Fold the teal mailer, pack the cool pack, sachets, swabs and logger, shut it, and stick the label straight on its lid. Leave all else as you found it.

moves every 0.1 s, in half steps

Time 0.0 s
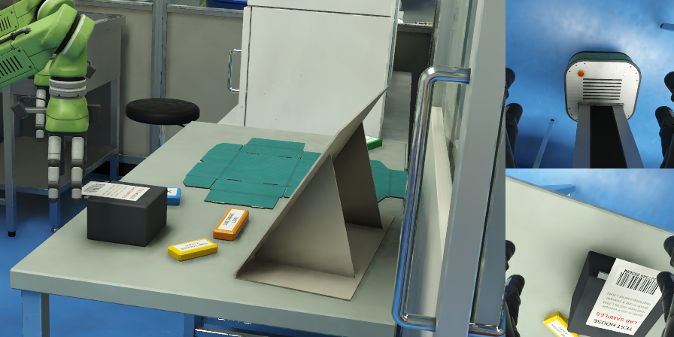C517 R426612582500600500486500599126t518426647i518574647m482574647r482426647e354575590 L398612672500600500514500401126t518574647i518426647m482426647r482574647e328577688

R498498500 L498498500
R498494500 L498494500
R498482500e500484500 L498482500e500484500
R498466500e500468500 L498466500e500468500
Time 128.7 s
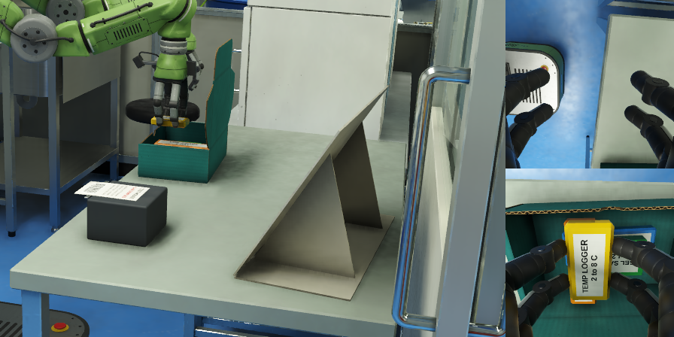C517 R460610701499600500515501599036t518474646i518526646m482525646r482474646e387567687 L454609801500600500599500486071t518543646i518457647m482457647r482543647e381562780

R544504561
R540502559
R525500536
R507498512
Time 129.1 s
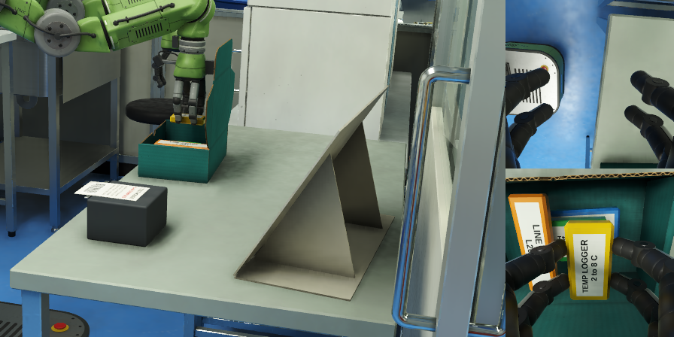C517 R468611713499600500515501599036t518474646i518526646m482525646r482474646e396564693 L454609801500600500599500486071t518543646i518457647m482457647r482543647e381562780

hold
R496498496502500498500
hold
hold
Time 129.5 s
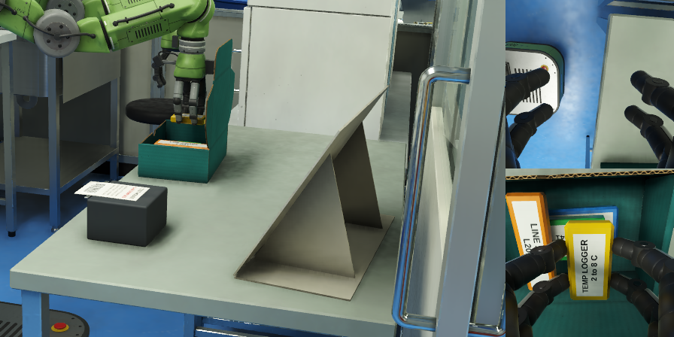C517 R468611713500600500515500599036t518474646i518526646m482525646r482474646e395565693 L453609801500600500599500486071t518543646i518457647m482457647r482543647e381562780

hold
hold
R498534500
R498566500
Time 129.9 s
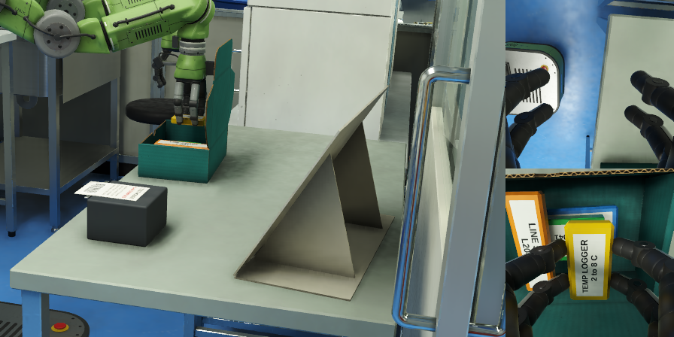C517 R468614713500600500515500599036t518474646i518526646m482525646r482474646e395566692 L453609801500600500599500486071t518543646i518457647m482457647r482543647e381562780

R498564500
R498540498
R498518498500502498500
R498504498
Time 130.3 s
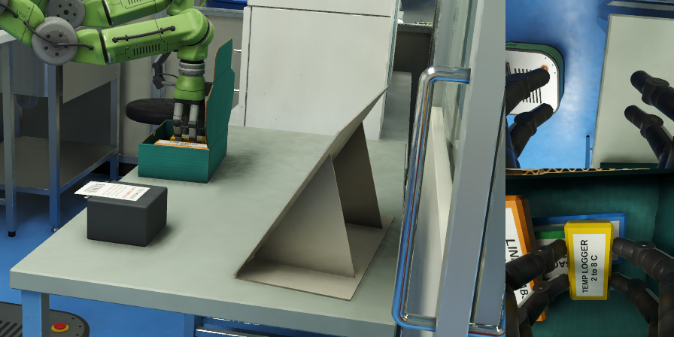C517 R468624713500600500516500599036t518474646i518526646m482525646r482474646e394569692 L454609801500600500599500486071t518543646i518457647m482457647r482543647e381562780

hold
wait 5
R498500498
hold
R498498498
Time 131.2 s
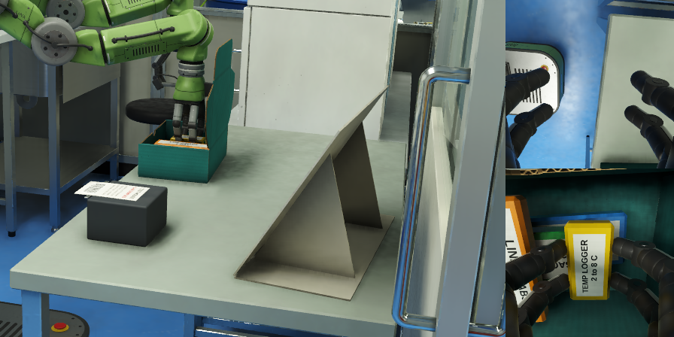C517 R468624713500600500516500599036t518474646i518526646m482525646r482474646e394569692 L453609801500600500599500486071t518543646i518457647m482457647r482543647e381562780

hold
Rt500504499i500494499m500495499r500506499
Rt500501500i500499500m500499500r500501500
Rt500499500i500501500m500501500r500499500
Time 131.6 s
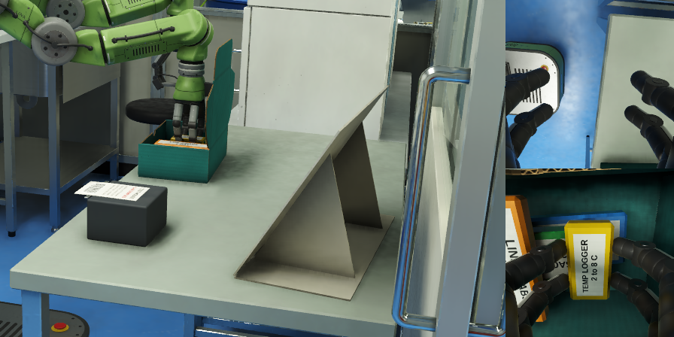C517 R468624713500600500516500599039t518473646i518527647m482527647r482472646e394569692 L453609801500600500599500486071t518543646i518457647m482457647r482543647e381562780

Rt500498500i500502500m500501500r500498500
Rt500498500i500502500m500502500r500498500
Rt500497500i500503500m500503500r500497500
Rt500494500i500506500m500507500r500494500
Rr500495500
hold
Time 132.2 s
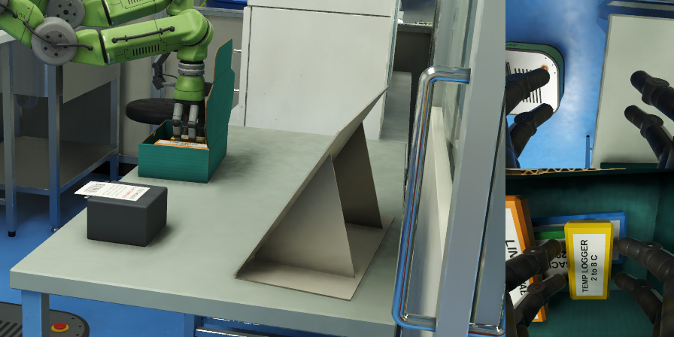C517 R468624713500600500516500599049t518467646i518533647m482532647r482467646e394569692 L453609801500600500599500486071t518543646i518457647m482457647r482543647e381562780

hold
R498486498t500499500 L511492483
R498462498 L537482455498500500500
R495444490500496500500 L558474434
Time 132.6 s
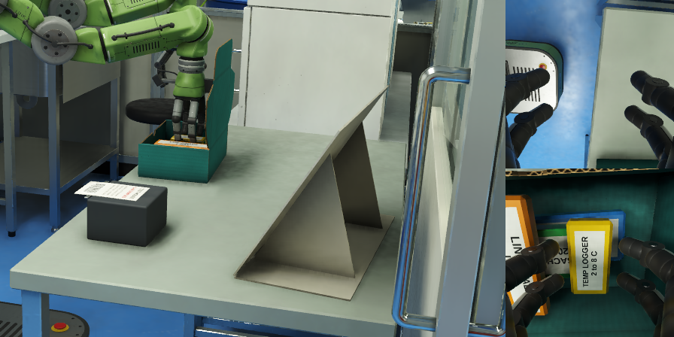C517 R468621713500600500516500599052t518466646i518534647m482534647r482466646e394568692 L457608797500600499599500486071t518543646i518457647m482457647r482543647e384561780

R488442473500490500500 L563472427498500500500
R479450451500482502500 L563472425498500500500
R469466430500474502500 L561472426498500500500
R464476416500468500500 L559470428498500500500
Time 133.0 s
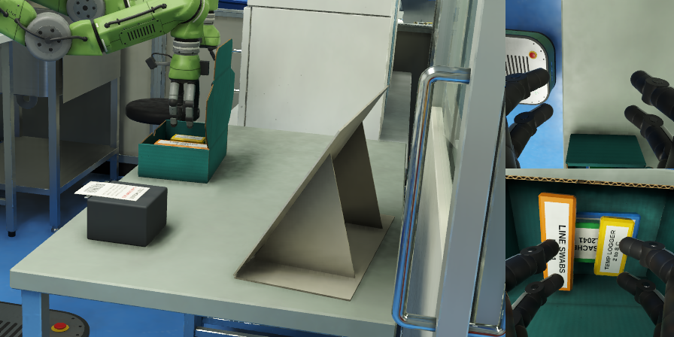C517 R465610704500600500503500600052t518466646i518534647m482534647r482466646e391567688 L471602781498600499599502486071t518543646i518457647m482457647r482543647e397558778

R460480411500466500500 L559470428496500500500
R460480411498466502500 L561472428
R462480412498466502500 L561472430496500498500
R471484432498474502500 L563472429
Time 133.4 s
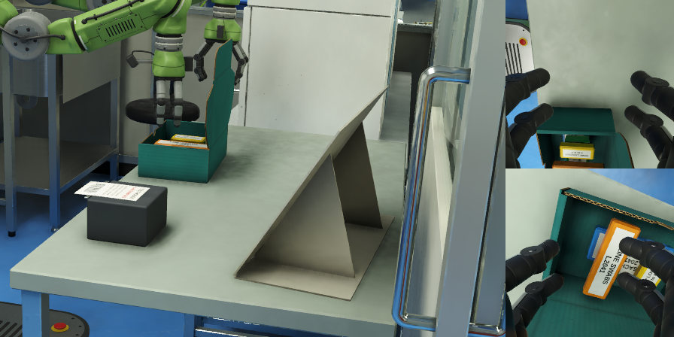C517 R457606685501600501478500598052t518466646i518534647m482534647r482466646e382565681 L485596765497600497599502485071t518543646i518457647m482457647r482543647e412553773

R486492467500486502500 L561472430
L548478447498500498500
R498500500 L522488476
L502496496
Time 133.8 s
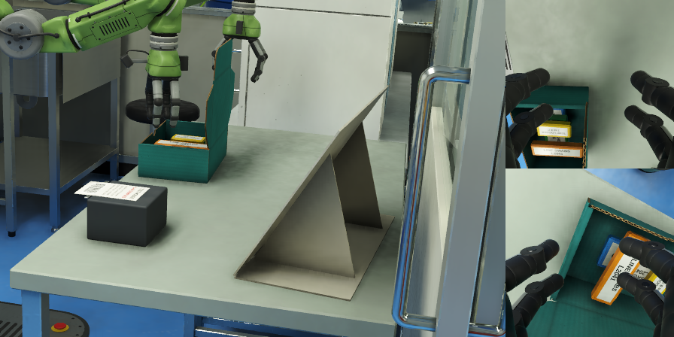C517 R455605680500600501472499596052t518466646i518534647m482534647r482466646e381564680 L495592754497600496599502485071t518543646i518457647m482457647r482543647e422548768

hold
hold
hold
R501492460500480498500t500502500i500497500m500497500r500503500 Lt500497500i500503500m500503500r500497500
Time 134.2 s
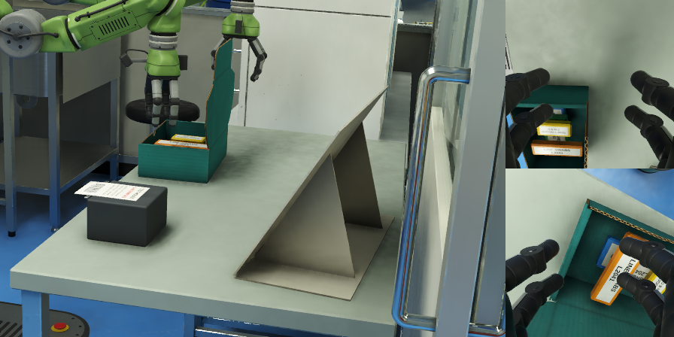C517 R455605681500600501472499596052t518466646i518534647m482534647r482466646e381564680 L495592754498600495599501485071t518543646i518457647m482457647r482543647e422548769

R503482424502458498500t500508500i500492500m500492500r500508500 Lt500491500i500508500m500508500r500492500
R504478408502448500500t500512500i500488500m500488500r500512500 Lt500488500i500512500m500512500r500488500
R502480408502448500500t500512500i500488500m500488500r500512500 Lt500488500i500512500m500512500r500488500
R504480412502448498500t500511500i500488500m500488500r500512500 Lt500488500i500512500m500512500r500488500
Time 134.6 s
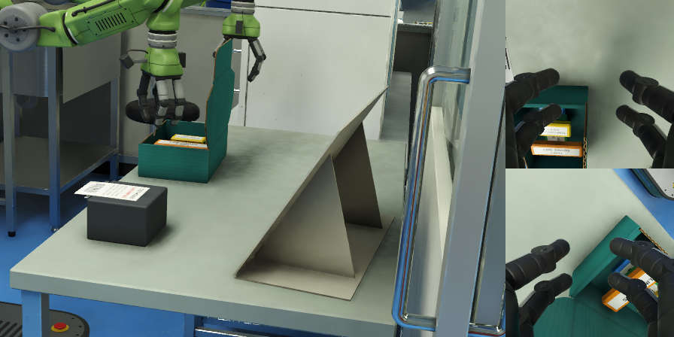C517 R456601663500600502441498581031t518477646i518524647m482524647r482476647e383559674 L495592754498600495599501485049t518532646i518467647m482467647r482533647e422548769

R508478419502448498500t500503499i500494498m500494498r500506498 Lt500488500i500512500m500512500r500488500
R521478432500450498500t500514495i500479492m500478492r500521492 Lt500488500i500512500m500512500r500488500
R535478451500450498500t500503500i500497500m500497500r500503500e542458475 Lt500493500i500512500m500512500r500489500e504502500
R550480472502450498500t500507498i500490497m500490497r500510497 Lt500492497i500513496m500513496r500487496
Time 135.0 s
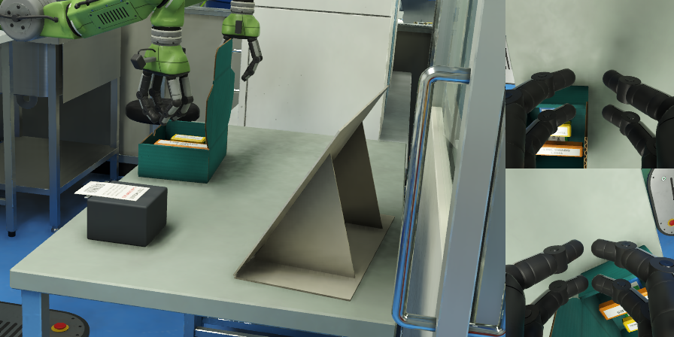C517 R461597648500600504415497553004t518489644i518508643m482508643r482492643e389552668 L495592754498600495599501485021t518518647i518481647m482481647r482519647e422548769

R563480490502452498500t500517492i500477488m500478488r500522488 Lt500498500i500502500m500502500r500498500
R574480503500452498500t500499501i500500501m500500501r500500501 Lt500498500i500504499m500504499r500496499
R575480509500454498500t500493504i500511505m500509504r500491504 Lt500487494i500520491m500520491r500480491
R547486509502472498500r500491504 Lt500500501i500500501m500500501r500500501
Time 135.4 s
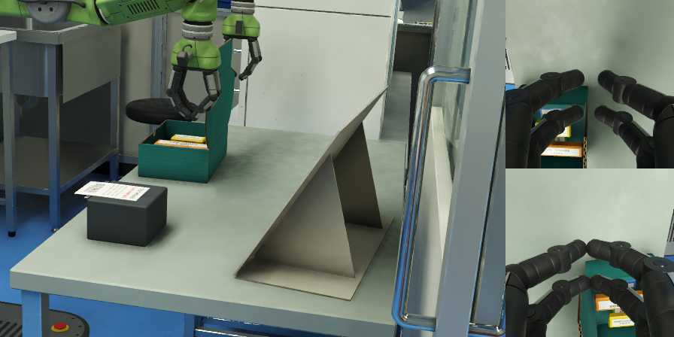C517 R476593647498600505402497520003t518489645i518507644m482508644r482491644e404542665 L495592754498600495599501485005t518512645i518491644m482491644r482509644e422548769

R515492507 Lt500494498i500508497m500508497r500492497
Lt500506503i500490504m500492503r500508503
Lt500504502
R496500500500500498500 Lm500493503r500507503
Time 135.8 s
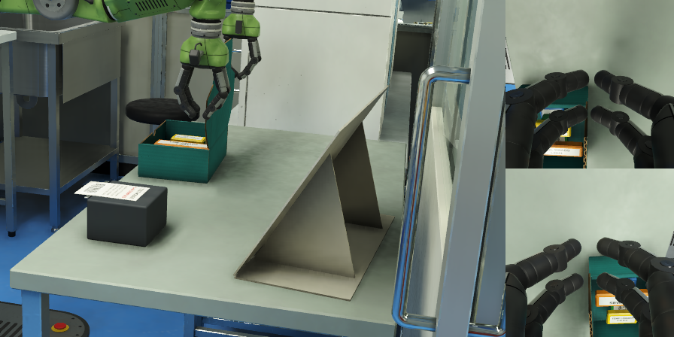C517 R478592648498600506401498516013t518485647i518514646m482514646r482486646e405541664 L495592754498600495599501485008t518513646i518489645m482489645r482511645e422548769

hold
R501502514 L497502492500502500500
R503502538498498498500 L492504476
R502504554 L487504461498502500500
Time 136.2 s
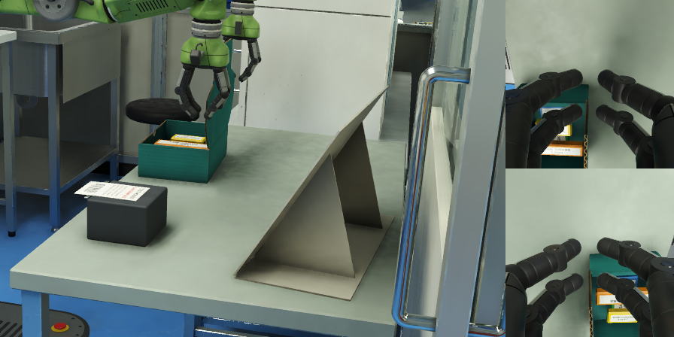C517 R479593651499600505401498515013t518485647i518515646m482514646r482485646e405542666 L494593752498600496599501485013t518514647i518486646m482486647r482514647e421549768

R502502556 L485504451
R504500556 L486502447
R506502556 L488502445
R505502544500514500500 L491502457500486500500
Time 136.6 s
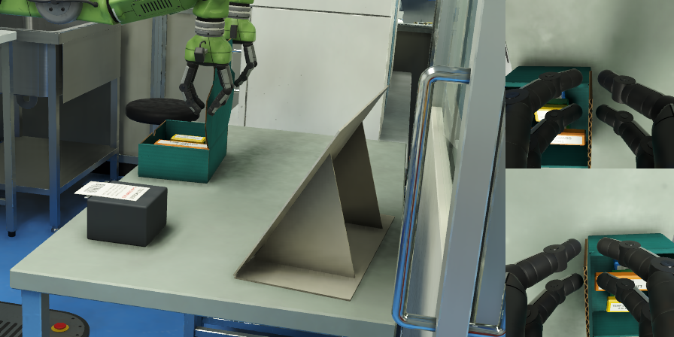C517 R480594663500600505401499515013t518485647i518515646m482514646r482485646e405544672 L492594741498600495599501484013t518514647i518486646m482486647r482514647e421550763

R498502522500542500500 L493500480500460500500
R492500507500560498500 L490498497500440500500
R490498503500566498500 L488498501500434500500
R486498505500566500500 L486498501502434500500
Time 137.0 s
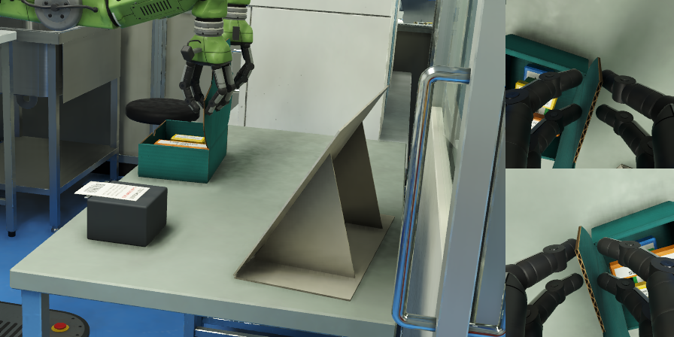C517 R480594666502600504414500551014t518485647i518515646m482515646r482485646e403548673 L491594738500600495597501522013t518515647i518486646m482485647r482514647e419553762

R484498505500566502500 L484498499502432500500
R482498507500566500500t501502499m500499500 L482498497500432500500
R483498511498566500500t501503499 L480498495500434500500m500503499
R481498513500566498500t501504499m500497500 L477500494500434498500t500496499
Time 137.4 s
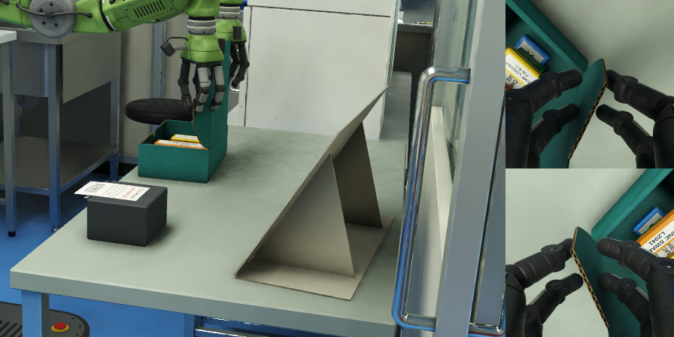C517 R477594668504600502449500586016t518483647i518515646m482517647r482485646e400552674 L487594737502600496575501566016t518517648i518486646m482483647r482514647e416557762

R483498515502566494500t501505498 L479498489498434494500t500496498m500504498
R483498517501566490500m500496499 L479498487495434492500t500495498m500505498
R485498519501564488500t500505498 L481498485495434488500
R487498521499564484500 L483498485495434484500m500505498e468522496
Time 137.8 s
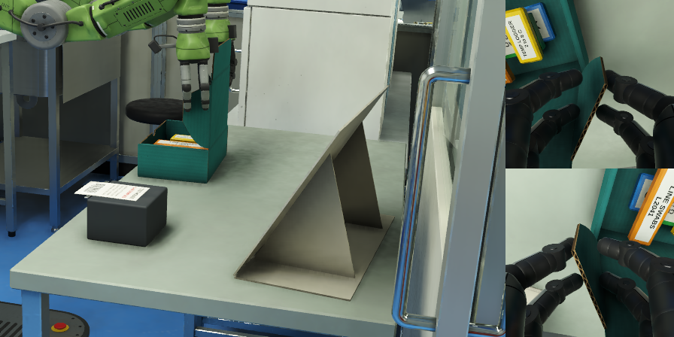C517 R474594671511599499495501600014t519484647i518515646m482516647r482485646e395559677 L483594735511599497535500594015t518516647i518486646m482483647r482514647e411564761

R489500521497562480500t500505498m500496498 L485498483497436480500t501495498m500506498
R489500521497558480500t500505499 L485500485497440480500
R491500519497552482500 L485502485497448480500m500507498
R493502517497546482500 L487502487499454482500t500496499
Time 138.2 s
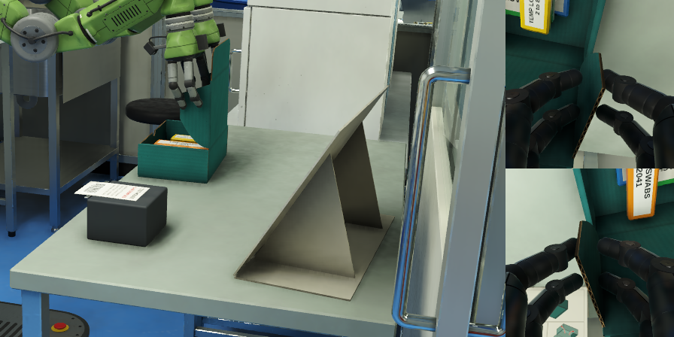C517 R472594675523597490537501593012t519487646i518515646m482516647r482485646e388566681 L481594732525597502492500600013t519514646i518486646m482483647r482514647e403569760

R491504515497538484500m500495498 L487502489499460484500
R485506513499528482500 L483506493497470482500m500507498
R479512510498518476500t499502499 L476510498496482476500t500497500
R470516508496512470500t499501500m500495499 L470516502496490470500t500498500m500508498
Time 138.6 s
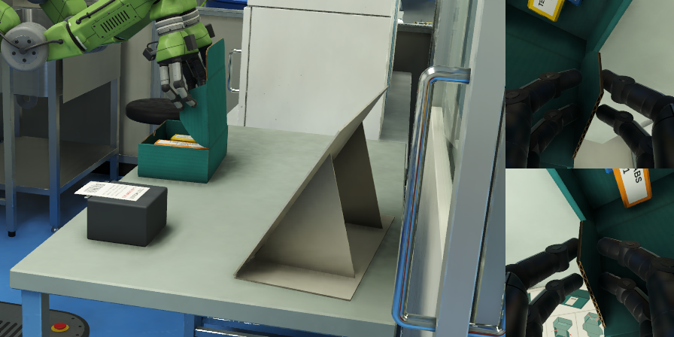C517 R470595677534592482556496583011t518487646i518515646m482515646r482485646e380573683 L478595730538592507470505595012t519513646i518486646m482484647r482514647e396575760

R466518506496506466500m500495499 L466520504494494466500
R466522506496502466500t500501500 L466522506494496466500m500508497
R468524504496502464500 L468524506494498466500t500498500
R470526504496502464500t501501499m500494498 L470526506494498464500m500509497
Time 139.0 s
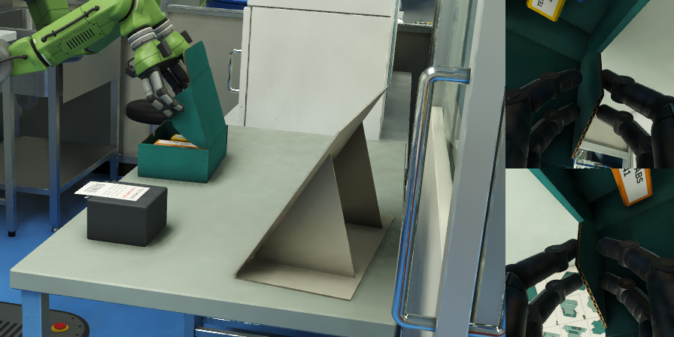C517 R464599678555580477556484581013t518486647i518515646m482516647r482485646e361581682 L472599730560580505470517594012t519514647i518486646m482484647r482514647e379583769

R472528504496500464500 L472528506496498464500t500499500m500509497
R474530504496500464500 L474530506496500464500t500498499
R476532504494500466500m500493498 L476532506496500464500m500510496
R478532502494498466500 L478532506496502466500t500498499
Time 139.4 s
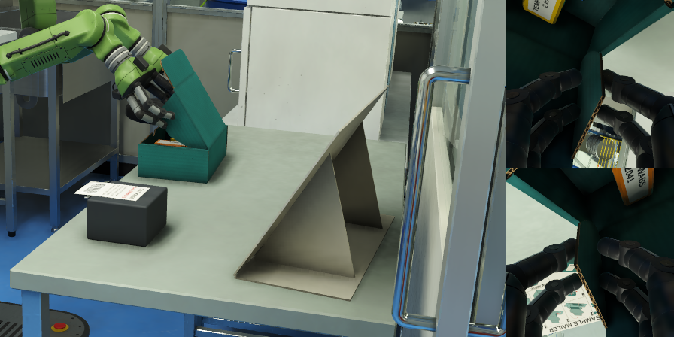C517 R459604679574563474551473582014t518485646i518515646m482515647r482485646e341584678 L467604731579562503476527593013t518514647i518486646m482484647r482514647e365586782

R480532501494498468500 L482532505496502468500t500498499
R482532501494498468500 L484532505498502470500
R484532499492498470500 L484532505498502470500m500510496
R488526501494496476500 L488526505498502476500
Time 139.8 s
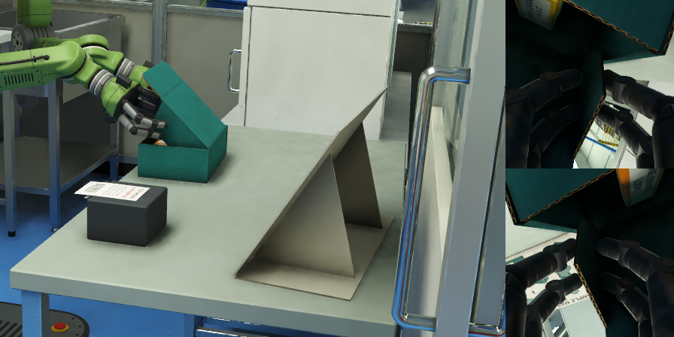C517 R456610679586543473543467584014t518485647i518515646m482515647r482485646e329584673 L464610732591542500484533593014t518515647i518486646m482485647r482514647e358585791

Rm500493497 L494514502499502488500
Rm500493497 Lt500497498m500510496
hold
R498500500 L498500502
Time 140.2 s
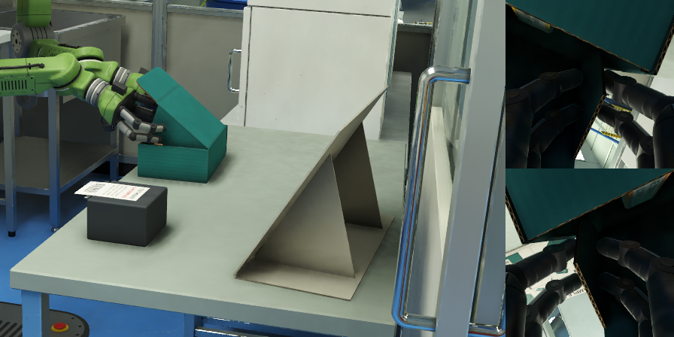C517 R456612680589538474540466585014t518485647i518515646m482514646r482485646e327583672 L463612732593537499487534593014t518515646i518486646m482485646r482514647e357585793

R494498498494496502500t501496500i500506500m500500498r500494500
R492494499486488507500t501489500i500512500m500508499r500488500
R490492497481482509500t500481499i500516500m500516499r500484500 Lt500498499i500501499m500507497r500498499
R488492499477480512500t500483499i500514500m500518500r500486500 Lt500495498i500508497m500509497r500491497
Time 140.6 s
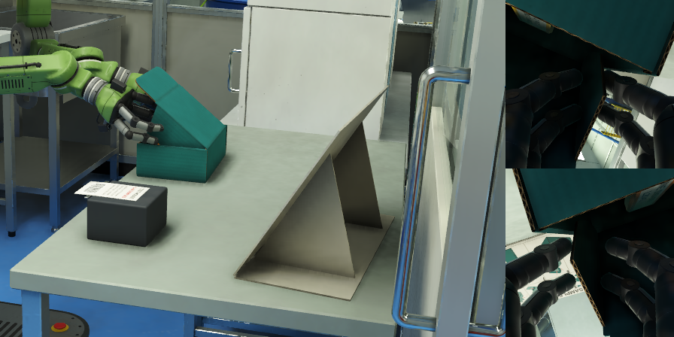C517 R454611679589540477534475591035t519474647i518525646m482521645r482475646e325582673 L463612732593537499487534593014t518515646i518486646m482486646r482514647e357585793

R478484502477480512500t499492500m500512501 Lt500490496i500515494m500514494r500484493
R462470505477480514500t500499500i500504500r500496500 Lt500486494i500519492m500520491r500481491
R452462499477480518500 Lt500489496i500512495r500488494
R451462489477480522500t500501500 Lt500493498i500504499m500514495r500495499
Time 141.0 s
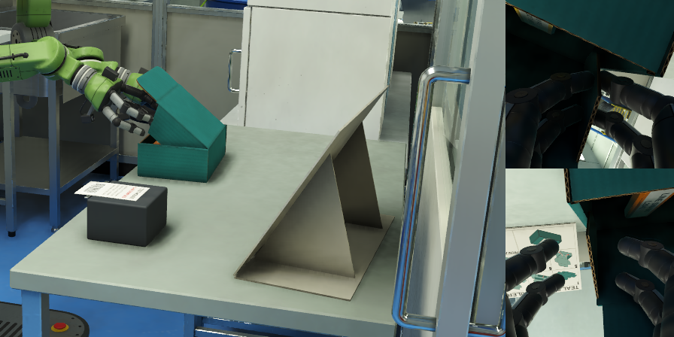C517 R447606679587546483521495598051t519466646i518533646m482533646r482467646e318579672 L463612732593537499487534593000t518511645i518497642m482488645r482503642e357585793

R462466467480480529500 Lt500496499i500500501m500510497r500499500
R476472440482482535500 Lt500498500i500498501m500507498r500502501
R488474437480476535500 Lt501500500i500496502m500504499r500504502
R493474458472466532500 Lt500501500i500495502m500503499r500505502
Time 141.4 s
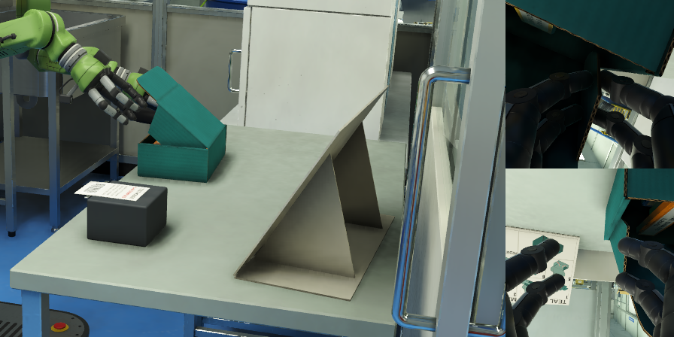C517 R440600669576564489505512599051t519466646i518533646m482533646r482467646e318577682 L463612732593537499487534593002t518512646i518495644m482487646r482505644e357585793

R494474478464458529500 Lt500501500i500495502m500502499r500505502
R495476492460452525500 Li500496501
R496478500459448521500 Li500497501m500502500r500503501
R496478504459446521500 Lm500501500
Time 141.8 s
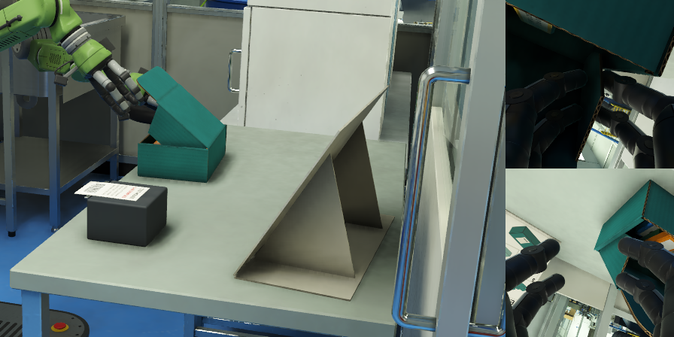C517 R439595667567574494468536587051t519466646i518533646m482533646r482467646e328577684 L463612732593537499487534593009t518515646i518489646m482486646r482510646e357585793

R496478506459446519500 Li500498501
R497476508457446519500 Lt501500500
R495478512457446519500 Lr500501500
R495478514459446519500e527478490 Le500502500
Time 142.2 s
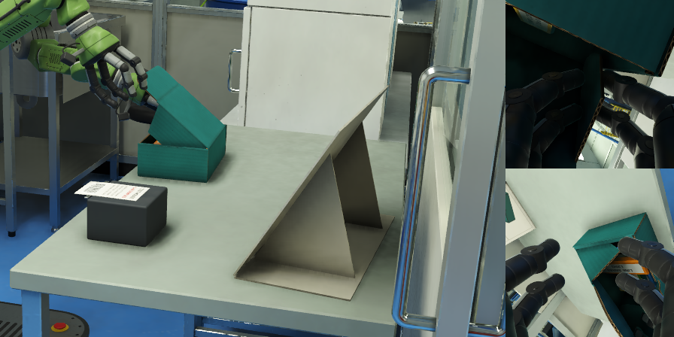C517 R438590669557582495432551553051t519466646i518533646m482533646r482467646e335575682 L463612732593537499487534593012t519515646i518488646m482486647r482511646e357585793

R497480520463450517500e525476490 Lt500499500e500504500
R500482532469458514500e523480488 Li500499500e500504500
R506486552477468512500
R509492578488484507500
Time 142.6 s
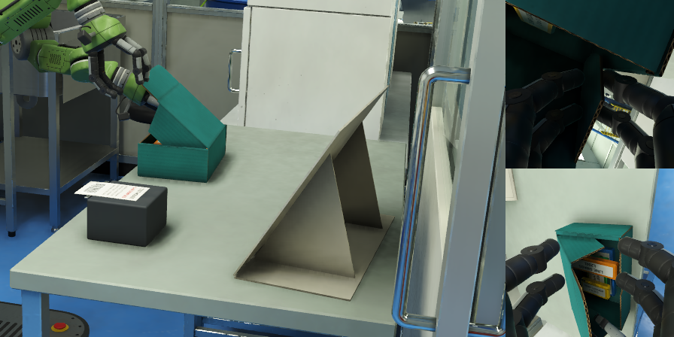C517 R438587676550586492415551516051t519466646i518533646m482533646r482467646e340571680 L463612732593537499487534593013t519516647i518487646m482486647r482511646e357585793

R515498597 Lm501501500
R515500603
R510504592
R496514558
